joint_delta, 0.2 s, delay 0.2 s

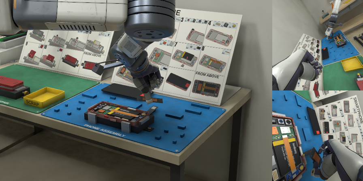R joints 91 77 -120 107 36 -38 37, 526 -443 55, 10 -37 -93, 95 31 -2, 17, tips 17 24 107, 18 68 108, 7 44 64, -10 42 57, -22 41 52. L joints 79 8 -47 41 -85 86 121, 676 9 265, -5 -20 -98, -3 98 -20, 0, tips 14 -39 123, 21 -48 125, 4 -49 124, -12 -51 122, -28 -53 110. Torso joints 726. Base. Camera -652 -806 561, 88 31 -36, 32 -95 -1

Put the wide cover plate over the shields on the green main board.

R527534465534622646223485t500503498i501495498m500500500r500500500l500500500 L500500500499500500500500t500497499i500497500m500500500r500500500l500500500 B500500500
